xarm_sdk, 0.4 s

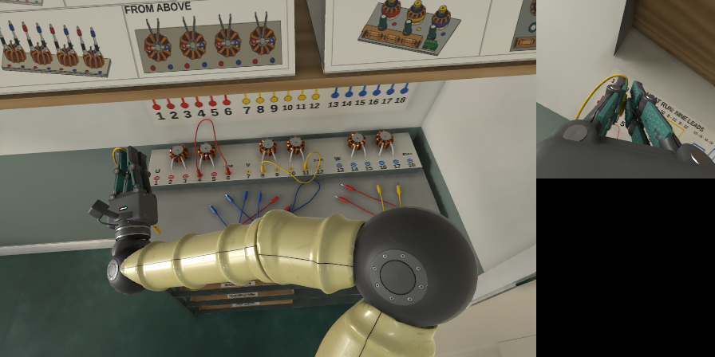R 638 144 423, 92 36 18, 30 -91 28, 11. Base. Camera 302 -233 965, 53 13 -84, 20 -98 -3
arm.set_servo_cartesian([638.1, 144.1, 422.9, 57.8, -70.5, 142.2])
arm.set_gripper_position(81)
base.move(0.0, 0.0, 0.0)

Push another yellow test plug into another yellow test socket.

arm.set_servo_cartesian([647.3, 163.3, 323.2, 22.3, -80.7, 175.3])
arm.set_gripper_position(52)
